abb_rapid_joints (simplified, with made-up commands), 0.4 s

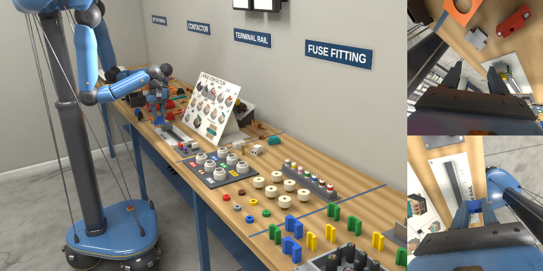R joints 0 -16 125 0 -109 -105, 330 -215 985, 0 0 -100, -96 -27 0, 31. L joints -23 1 99 25 -113 -93, 330 15 954, -37 -27 -89, 81 -57 -17, 59. Torso joints 833. Base. Camera 251 -2064 1623, 14 91 -38, 98 -19 -8
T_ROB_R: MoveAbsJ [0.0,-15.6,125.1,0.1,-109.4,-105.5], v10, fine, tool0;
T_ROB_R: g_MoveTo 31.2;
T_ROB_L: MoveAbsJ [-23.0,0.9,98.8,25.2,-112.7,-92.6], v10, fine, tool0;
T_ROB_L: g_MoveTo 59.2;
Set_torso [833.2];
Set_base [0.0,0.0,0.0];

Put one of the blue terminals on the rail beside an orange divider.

T_ROB_R: MoveAbsJ [0.0,-15.7,125.1,0.1,-109.4,-105.5], v10, fine, tool0;
T_ROB_R: g_MoveTo 0.0;
T_ROB_L: MoveAbsJ [-19.6,-1.1,100.2,26.9,-112.6,-112.3], v40, fine, tool0;
Set_base [-0.1,0.1,0.0];
